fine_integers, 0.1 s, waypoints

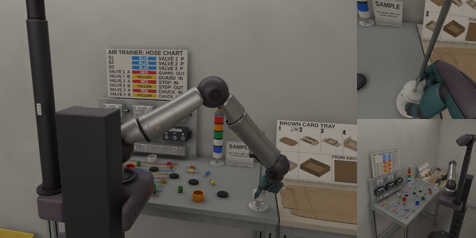R 382 -473 64, 19 39 -90, 90 -44 0, 30, tips 15 14 124, 15 74 125, 6 44 69, -10 41 62, -21 40 56. Base. Camera -793 -395 641, 95 21 -24, 22 -98 1
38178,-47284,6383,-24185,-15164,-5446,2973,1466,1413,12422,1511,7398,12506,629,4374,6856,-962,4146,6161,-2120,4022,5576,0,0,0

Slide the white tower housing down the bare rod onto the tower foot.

38161,-47305,6426,-24196,-15163,-5434,1474,1568,1851,12472,1581,7013,12526,614,4376,6717,-964,4144,6163,-2093,4024,5587,12,-10,-4
